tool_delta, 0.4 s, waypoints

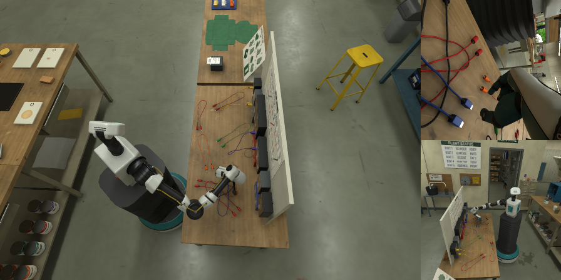R 9 1469 521, 4 87 50, -100 0 8, 19, tips 15 23 124, 15 71 126, 7 43 74, -10 40 66, -21 39 60. Base. Camera 1562, -4 88 47, 100 5 0

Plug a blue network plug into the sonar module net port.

R520500563494460494499t500500500i500500500m500500500r500500500l500500500 B500500500
